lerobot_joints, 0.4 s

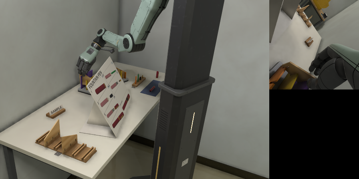R joints 8 23 65 44 -95 -126, 604 78 133, 27 19 -95, -40 91 7, 19, tips 20 37 149, 30 75 150, 9 75 150, -14 49 80. Torso joints 843. Base. Camera -762 905 817, 66 -61 -45, -65 -75 6
{"j1.pos": 7.6, "j2.pos": 23.0, "j3.pos": 64.8, "j4.pos": 43.8, "j5.pos": -95.4, "j6.pos": -125.9, "grip.pos": 16, "thumb_x.pos": 19.7, "thumb_y.pos": 37.0, "thumb_z.pos": 148.8, "index_x.pos": 30.4, "index_y.pos": 74.9, "index_z.pos": 150.2, "middle_x.pos": 8.6, "middle_y.pos": 74.9, "middle_z.pos": 150.2, "ring_x.pos": -13.5, "ring_y.pos": 48.7, "ring_z.pos": 79.5, "t1.pos": 843.2, "forward.pos": 0.0, "left.pos": 0.0, "turn_left.pos": 0.0}

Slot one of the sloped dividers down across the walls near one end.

{"j1.pos": 8.2, "j2.pos": 13.7, "j3.pos": 81.0, "j4.pos": 39.6, "j5.pos": -92.1, "j6.pos": -126.6, "grip.pos": 16, "thumb_x.pos": 19.8, "thumb_y.pos": 36.6, "thumb_z.pos": 148.8, "index_x.pos": 30.5, "index_y.pos": 75.0, "index_z.pos": 150.2, "middle_x.pos": 8.6, "middle_y.pos": 74.8, "middle_z.pos": 150.2, "ring_x.pos": -13.5, "ring_y.pos": 48.7, "ring_z.pos": 79.4, "t1.pos": 843.2, "forward.pos": -0.1, "left.pos": 0.0, "turn_left.pos": 0.0}
